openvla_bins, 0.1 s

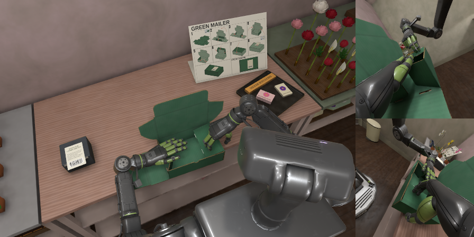R 169 108 1035, 2 61 79, -95 25 -18, 60, tips 15 9 124, 24 85 125, 6 84 125, -10 40 66, -21 39 60. L -23 191 1078, 62 35 70, -67 70 24, 28, tips 51 -105 74, 27 -143 97, 5 -153 102, -17 -145 97, -40 -125 83. Base. Camera 1806, -6 -60 -80

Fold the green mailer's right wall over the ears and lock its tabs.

127 130 132 129 130 126 80 128 131 127 128 126 128 128 126 128 128 128 128 129 128 128 128 128 128 128 128 128 76 128 128 128 128 128 128 128 128 128 128 128 128 128 128 128 128 128 128
